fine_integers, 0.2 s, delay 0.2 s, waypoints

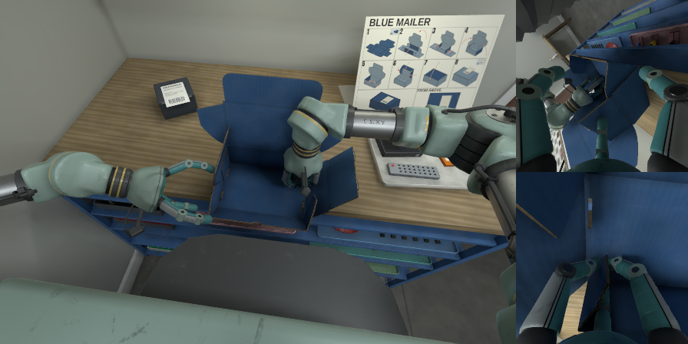R 458 -55 878, 5 -2 -100, 45 89 1, 2, tips 0 -9 147, 6 6 146, -6 6 147. L 332 169 959, 18 -83 -52, -1 53 -85, 118, tips 0 67 147, 58 -33 147, -58 -33 147. Base. Head 7 55. Camera 93 11 1430, 57 7 -82, 13 -99 0
45793,-5466,87798,7086,30037,-104,150,0,-891,14678,650,571,14646,-606,624,14669,33209,16892,95920,-1415,26042,-14477,11800,0,6727,14671,5816,-3339,14667,-5808,-3272,14655,0,0,0,1280,9594

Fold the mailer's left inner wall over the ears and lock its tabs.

45785,-5443,86603,7092,30022,-173,0,0,-479,14528,519,224,14549,-477,322,14549,34329,16028,93420,2862,23880,-11831,11905,0,6706,14643,5782,-3379,14655,-5789,-3369,14652,68,79,-4,1301,9575
